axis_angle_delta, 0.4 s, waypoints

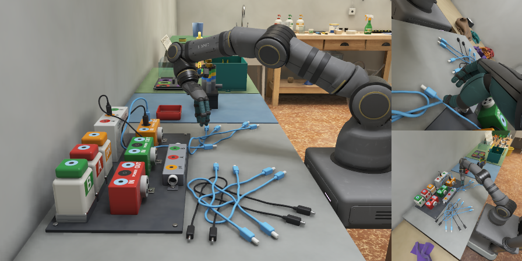R 464 -158 87, -8 8 -99, -36 93 10, 29, tips 13 19 104, 18 60 105, 4 60 105. Base. Camera 476 863 415, 0 -94 -33, -100 0 0

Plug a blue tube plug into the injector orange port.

position: -1.0 0.7 -3.2; rotation: -0.69 0.73 -0.01 15.7; thumb: 0.0 0.0 0.0; index: 0.0 0.0 0.0; middle: 0.0 0.0 0.0
base: 0.0 0.0 0.0
